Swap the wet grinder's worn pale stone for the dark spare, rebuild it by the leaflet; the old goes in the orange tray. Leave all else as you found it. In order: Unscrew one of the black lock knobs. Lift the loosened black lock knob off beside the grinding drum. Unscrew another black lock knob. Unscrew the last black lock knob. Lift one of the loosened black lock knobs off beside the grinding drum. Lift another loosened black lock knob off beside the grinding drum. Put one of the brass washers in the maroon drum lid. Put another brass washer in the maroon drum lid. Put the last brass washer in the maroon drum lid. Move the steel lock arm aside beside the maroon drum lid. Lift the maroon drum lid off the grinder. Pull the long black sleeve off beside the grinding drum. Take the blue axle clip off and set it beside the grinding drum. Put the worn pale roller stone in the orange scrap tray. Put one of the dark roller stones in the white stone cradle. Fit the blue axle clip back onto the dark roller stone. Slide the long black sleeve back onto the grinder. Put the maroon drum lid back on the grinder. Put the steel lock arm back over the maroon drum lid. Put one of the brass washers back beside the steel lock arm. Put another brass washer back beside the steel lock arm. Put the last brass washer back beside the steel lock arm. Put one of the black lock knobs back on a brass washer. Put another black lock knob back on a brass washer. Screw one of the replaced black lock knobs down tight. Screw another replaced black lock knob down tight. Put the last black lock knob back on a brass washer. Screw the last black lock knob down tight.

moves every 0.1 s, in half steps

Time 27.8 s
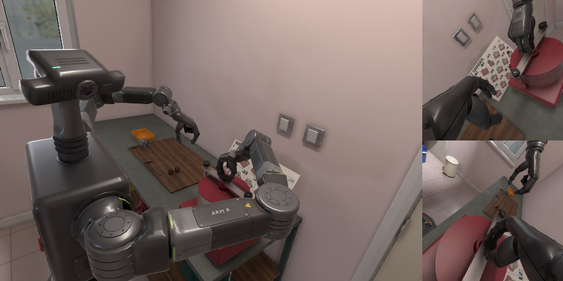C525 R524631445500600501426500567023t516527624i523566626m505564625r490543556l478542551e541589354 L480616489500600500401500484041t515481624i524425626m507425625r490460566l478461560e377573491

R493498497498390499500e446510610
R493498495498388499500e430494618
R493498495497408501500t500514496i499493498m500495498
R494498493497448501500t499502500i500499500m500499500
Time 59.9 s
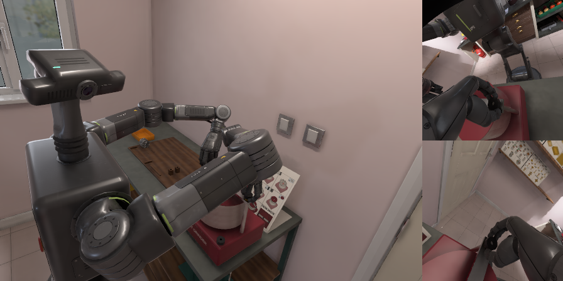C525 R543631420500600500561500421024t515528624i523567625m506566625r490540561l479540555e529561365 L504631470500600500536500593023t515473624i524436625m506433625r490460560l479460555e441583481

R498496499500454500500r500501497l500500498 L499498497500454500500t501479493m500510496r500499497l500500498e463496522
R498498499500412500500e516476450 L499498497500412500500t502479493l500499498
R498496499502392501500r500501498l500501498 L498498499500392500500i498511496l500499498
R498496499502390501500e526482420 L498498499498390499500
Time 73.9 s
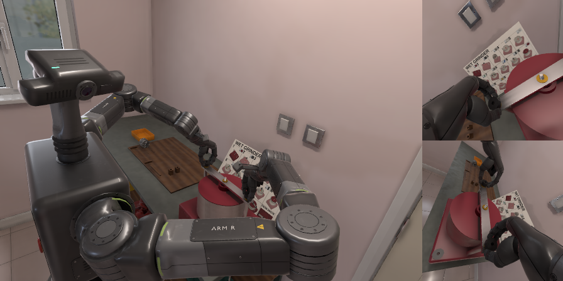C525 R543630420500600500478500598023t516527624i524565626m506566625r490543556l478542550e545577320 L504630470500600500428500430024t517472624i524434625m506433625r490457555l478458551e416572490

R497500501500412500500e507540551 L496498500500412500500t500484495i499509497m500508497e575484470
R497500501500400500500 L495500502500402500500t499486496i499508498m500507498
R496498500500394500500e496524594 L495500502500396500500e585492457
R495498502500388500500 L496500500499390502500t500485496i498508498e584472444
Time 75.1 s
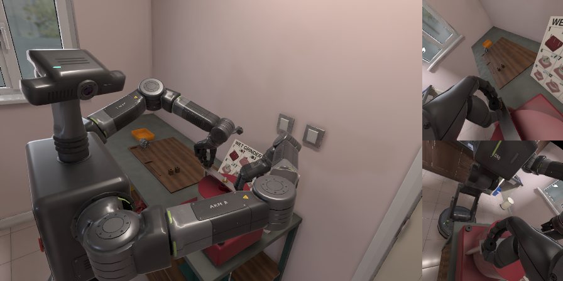C525 R543631420500600501400500499029t517524624i524568626m506568625r490543556l478542550e541585353 L504630470500600500553500415030t517476624i524433625m507431625r490457555l478458551e445560471

R497498497498606499500t498496500i500506500m500505500r500499502l500499501e527498397 L496496498500606500500t498504499i500494500r500501502l500501501e438476535
R497496497500608500500t498495500r500498506l501498505 L497496497500610500500t498504499r500502506l501502505
R497494497500610500500t498498500r500498504l500498504e510480396 L496496498501610498500t499501500r500502504l501502504e419494545
R496498498500608500500t499500500r500498506l501499506 L497498501501608498500r500502507l501502506
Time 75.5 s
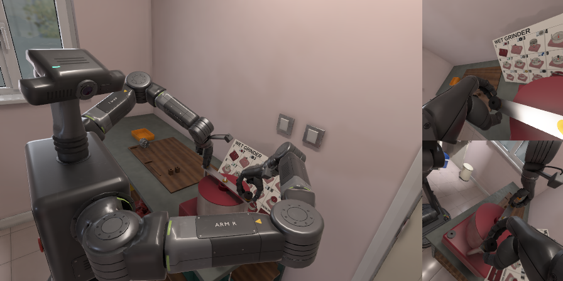C525 R543631420500600500423500564038t516519624i524573626m506573625r490542559l478540553e546583330 L504630470500600500485500401039t515480624i524427625m507427625r490458559l478460553e430557479

R497496501500596500500r500499505e494454430 L497498501500596500500i499500500
R497498501502586501500r500499505l501500504 L497498501498584499500r500501505l500500504
R498498499501580498500r500500502l500500502e486442471 L499498502499580497500r500500502l500500502e434520529
R496498498501572498500r500500501 L498498499499576497500r500500502
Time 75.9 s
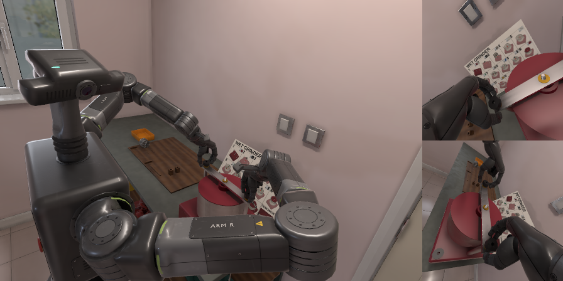C525 R543631420499600500483500599038t515520624i524574626m506573625r490540565l479539558e544572319 L504630470500600500425500434038t515480624i523427625m507427625r490460565l478461559e414561487

R498496499500570500500m501501501r500500501l500500501 L498496499501570498500r500500501
R498498499500570500500e489464511 L498498499500568500500
R498498499500570500500e498492516 L498498499498570499500
R498498499500570500500e506516522 L500496500499570497500
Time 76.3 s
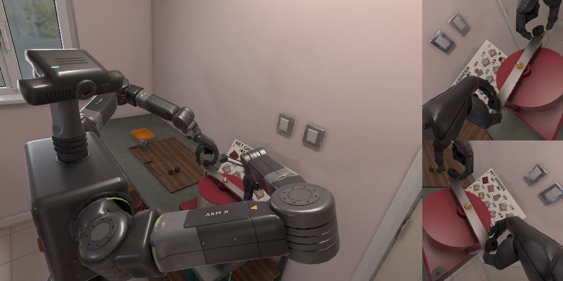C525 R543631420500600500535500594039t515520624i524574626m507574626r490540566l479539560e542565321 L504630470499600500402499482038t515480624i523427625m507427625r490460566l478461559e406566490

R498496499500572500500e507518535 L500496500501572498500e489548515
R498496499500574500500 L500498500500572500500e501570518
R498498499500578500500 L498500499500578500500e520586515
R498498499498582499500 L497498501501582498500e534584507
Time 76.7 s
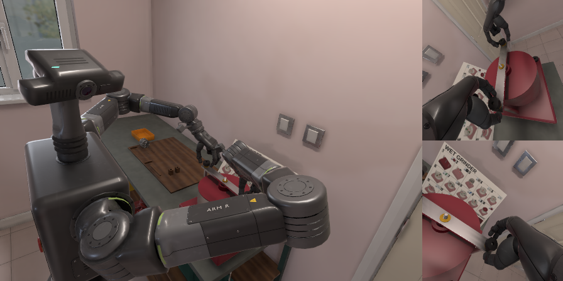C525 R543630420499600500579500561039t515520624i524574626m507574626r490540566l479539560e542566330 L504630470500600500406500535038t515480624i523427625m507427625r490460566l478461559e407579494

R498498499498592499500 L497498501500592500500
R498498499498602499500t500502500i500497500m500497500 L498498499500602500500t500498500m500501500
R499500497497610501500t500505500i500494500m500494500e472498599 L500498496500612500500t500495500i500504500m500504500
R500500496497612501500t500505500i500494500e465496596 L502498496502612501500
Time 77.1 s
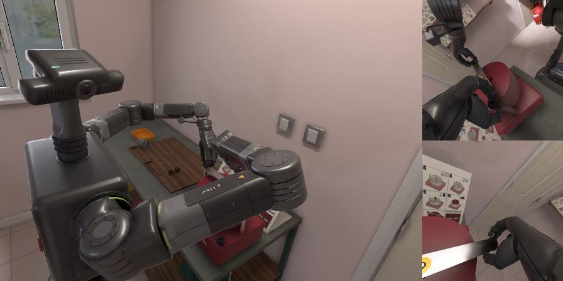C525 R543630420500600501599501484034t515522624i524571626m507571626r490540566l479539560e537564349 L504630470500600499463501593036t515478624i523427625m507428625r490460566l478461559e422589491

R498498495497612501500t500505500i499493500m500494500e463496586 L502498496503612499500t500496500m500504500
R497496497500608500500t500504500i500493500m500497500 L500496496503608499500t500496500i500504500m500499500
R494496498500574500500t500504500i500496500m500499499e480514548 L498496495502574501500t500496500
R494498498499528502500t501503499i499496499m499496498 L497496497504528502500t500501500i500504500
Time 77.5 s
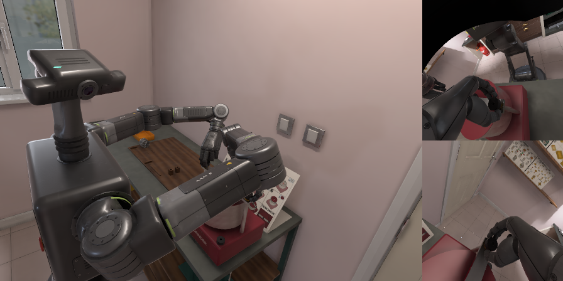C525 R544630420500600500562500422026t515526625i525566626m507569626r490540566l479539560e531565364 L504630470501600498534501594029t515474625i523432625m507429625r490460566l478461559e441589482

Rt501511497i498493497m499492497r500500498l500500498 Lt500498499i501500500m499501500
Rt502519494i498488496m499488496r500500497 Lt500489497i500504499m499506499r500500498l501500499
R494498498500496500500t502522493i498486495m500488495l501500497 L498498499502496501500t501484496i499505499m499508498r500500497l501500497
R494498498500462500500r500500497 L499498497502462501500
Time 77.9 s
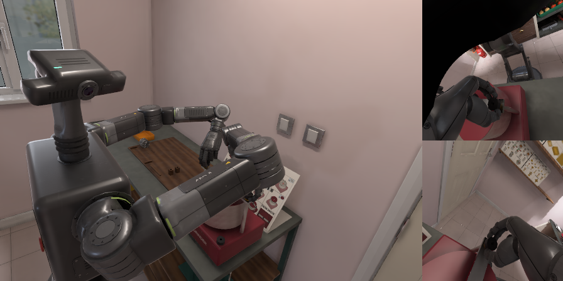C525 R543630420500600500561500421023t516528624i525566626m506567625r490540564l479539558e531565364 L504630470501600500535500594025t515473624i524434625m506432625r490460565l479461558e441588482

R496498498500418500500t501520494m500489496r500500497l501501498 L497498497500420500500t502485496i499506498m500505498r500500497e434506540
R496496498500394500500i497487496l501500498 L497498497500396500500t501484496i499507498m500505498r500500497l501499497
R496498498500388500500r500500497l500500498e526482422 L497498497500390500500t501483495i499507498m500506498e401500542
R498498499502386501500 L499498497500388500500t502481494i499508498m500507498r500500497
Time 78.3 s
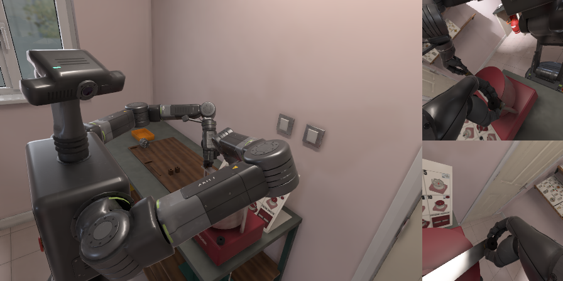C525 R543630420500600500598500480023t516528624i525565625m506567625r490540561l479540555e536561351 L504630470500600501466499594024t514472624i524434625m506432624r490460561l479460555e423589491

R496498498501390503500r500500497l500500498e526502405 L499498497499390497500t503479493i498509497m500508497r500500497l500500498
R496498498500398500500 L501498498499398497500t504479493i498510497m500510497l500500498e420468515
R498498499501410498500r500501498l500501498 L500498500499412497500r500499498
R498498499502416501500 L500498500500418500500l500499499
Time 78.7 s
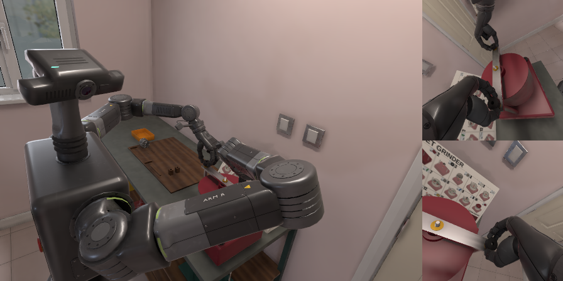C525 R543630420500600499585500553023t515528624i524565625m506566625r490540558l479540553e541562332 L504630470500600500411500545023t515471624i524434625m506432624r491460558l479460552e407583494

R498498499502420501500e509520437 L500498500500420500500e482462497
R498498499502420501500t500514496i498491497m500492497r499501499l500501499e503512450 L500498500500420500500i498511497r499499499l500499499
R498498499502422501500 L497498501500422500500e510460491
R498498499502426501500i498490497r500501499l500501499 L497498501500424500500
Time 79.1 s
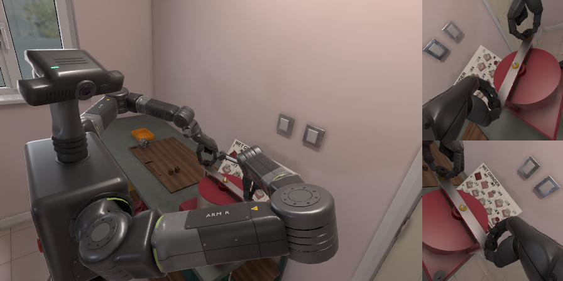C525 R543630420499600500540500592024t515527624i524565625m506566625r490541557l478541552e542566320 L504630470500600500401500487023t516471624i524434625m506433625r490459557l479459551e405575493

R498498499500428500500t501518495i498489497m500491497r500501499 L497498501501426498500t501479493m500509497r500499499l500499499
R498498499500428500500t501515496i499491498m500493498e510532497 L497498501500426500500e542478487
R497498501501426498500t501517495i499490497r500502499 L497498503500426500500
R497498501503424499500t501519494i498489497m500492497 L497498503500424500500
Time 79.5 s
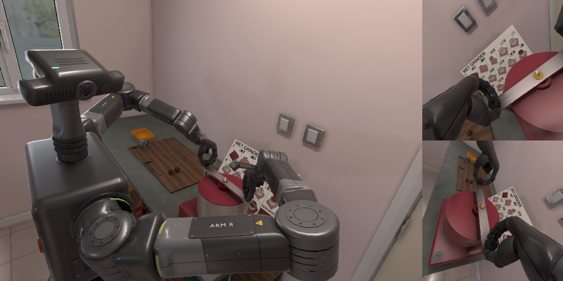C525 R543630420500600500486500599023t516527624i524565626m506566625r490542556l478542551e544574320 L504630470500600500423501437023t516471624i524433625m506433625r490458556l478458551e414570490

R497498501500418500500t500522493i498488496m500491497e509544536 L497498503500420500500e569482474
R497498501500408500500 L497498503497408501500
R497498501500398500500e501532582 L497498503497396501500e588488458
R495498502500392500500 L495500502500392500500
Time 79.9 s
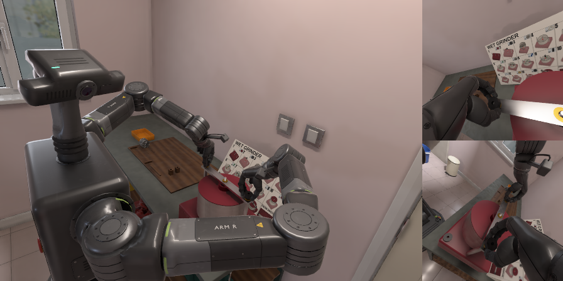C525 R544630420499600500435499576023t516527624i525565625m506566625r490544556l478542551e546583331 L504630470501600499470500405023t516471624i524434625m506433625r490458556l478458551e431567484

R495498502501388498500e483512614 L493500501501390503500e583476441
R495498502501390498500 L493500501499392502500e575454429
R495498502498404499500t499514496i498492498m500494498 L493498501500404500500t500486496i499507498m500505498e556472443
R493498501496442498500t500503499i499498499m500498499 L493498501498444499500t500497500i500502500m500501500
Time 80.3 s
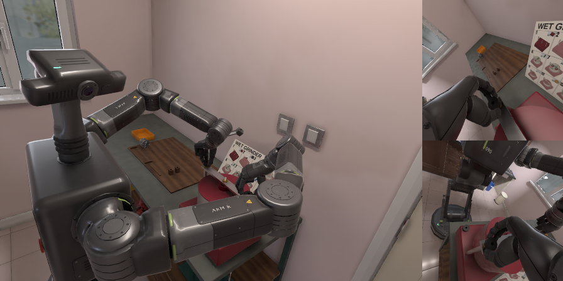C525 R544630420499600501400499497023t516527624i525565625m506566625r490544556l478542551e541584353 L505630470501600501555501416024t516472624i524434625m506433625r490458556l478458551e446562471

R493498501497478497500t500499500i500501500m500501500 L493500501497480501500t500501500i500499500m500499500
Rt499499500i500501500m500502500 Li500498500m500498500
R496498500498514499500t498499500i500502500m500503500 L494500498498514499500t500500499i500497500m500497500
R496498500498556499500t499499500i500502500m500503500 L496500498498556499500t500500499i500497500m500497500e472484515
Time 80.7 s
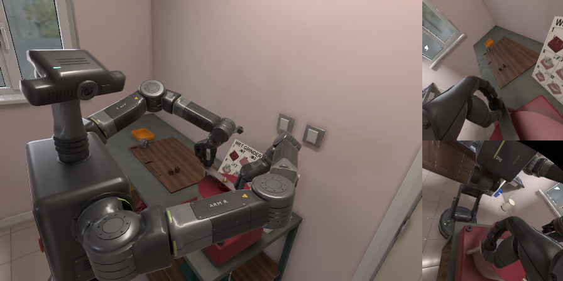C525 R543630420499600501400499492028t517524624i525567626m506567625r490544556l478542551e540584355 L504630470501600501559500419029t516476624i524432625m506431625r490458556l478458551e446562471

R496498498498592499500t499495500i500507500m500506500r500499502l500499501 L496500498498594499500t499504499i500495500m500496500r500501502l500501501
R497496497498608499500t499495500r500496504l500500503e526492390 L496498498500610500500t499504500r500503503l501502505e432480539
R497496497500610500500t499495500i499504500r500499505l500499504 L497496497500610500500t499504500r500501506l500501504
R497498497500610500500t499499500r500499503l501497504e507472399 L496498498500610500500t499501501r500501504l501502504
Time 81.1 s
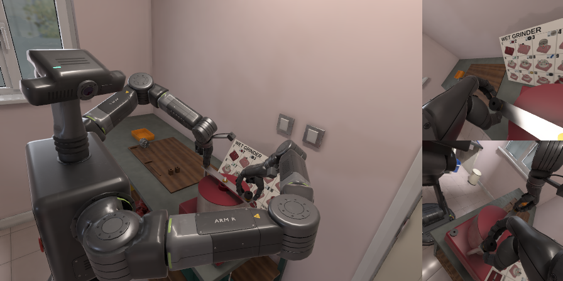C525 R543630420500600500422500563039t515519624i525573626m506573625r490541559l478541553e545583334 L504630470500600500487500401037t515480624i524427625m506427625r490460560l479460554e432558478

R496498498500604500500t500501500r500500506l501498505 L496500498500604500500m501499501r500500503l500501504
R497496501501594498500e492450441 L497498501500592500500r500500502l500501504e421516539
R497498501501582498500r500499505 L497498501498582499500r500500502l500500503
R498498499500574500500l500500502e484440481 L498498499498576499500r500500502e438520524
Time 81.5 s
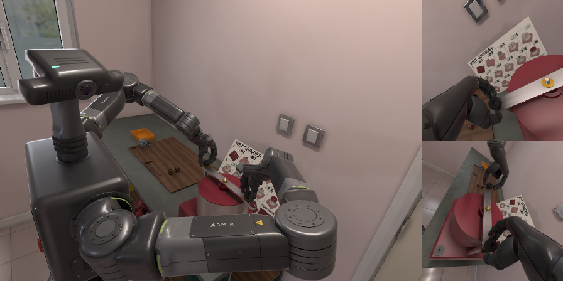C525 R543630420500600499482501598038t515520624i524573626m506573625r490540565l479539558e544573320 L504630470500600501426500433038t515480625i524427625m507426626r490460563l478461559e416561487

R498498499502570501500 L498500499498572499500r500500502e447516517
R498496499500570500500 L498496499499570497500r500500502e456512512
R496498498500568500500e492474514 L498496499499568497500
R496498498500570500500e505510515 L498498499498568499500
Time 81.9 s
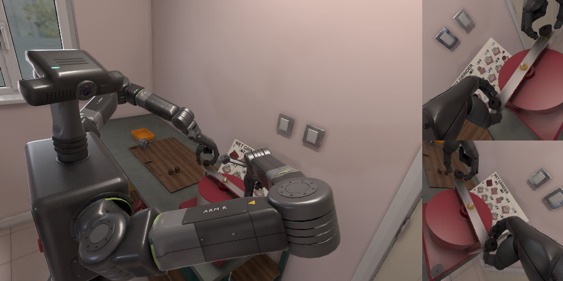C525 R543630420499600500534500594038t515520624i524573626m506573625r490540566l478539560e541562321 L504630470500600501402500480038t515480625i524427625m507426626r490460566l478461559e407564490

R500498500500572500500e512526524 L501498498498570499500e485544515
R502498501501572498500e508520538 L501496498501572498500e496570520
R498498499498578499500 L500498500501578498500e505588519
R496496498498582499500 L497500501500582500500e528592511
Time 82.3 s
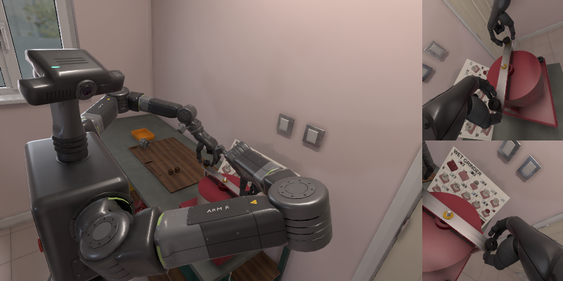C525 R543630420499600500579500562038t515520624i524573626m506573625r490540566l478539560e542565329 L504630470500600500406500535038t515480625i524427625m507426626r490460566l478461559e406578493

R498496499498588499500 L496498500500588500500e545576501
R498498499500598500500 L496498498500598500500
R499498497500606500500t500504500i500495500m501495500 L499498497503606499500t500495500i500503501m500505500
R500498496497610501500t500505500i500494500e473502597 L502496496503610499500t500494500m500506500
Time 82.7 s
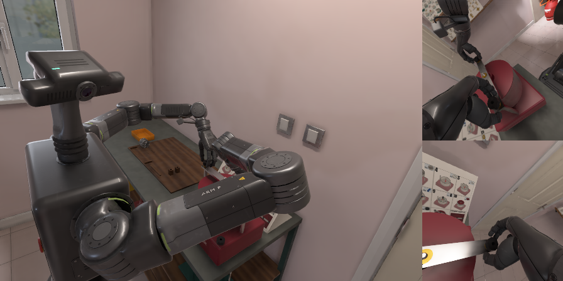C525 R543630420500600501600500494037t515521624i524572626m506573625r490540566l478539560e538563346 L503630470501600500453500588037t515479625i524428625m507427626r490460566l478461559e419590492

R498500495497612501500i500494500m500495500e465498596 L502498496502612501500t500494500i500504501m500506500
R497498497497610501500t500504500i500494500m500495500e461496584 L502498496502610501500t500495500i500506500m500501500
R494496498497594501500t500504500i500494500m499500500 L500498496502596501500t500495500i500507500
R494496498500550500500i500499500m500501500 L497494497502550501500t500499499i500508499
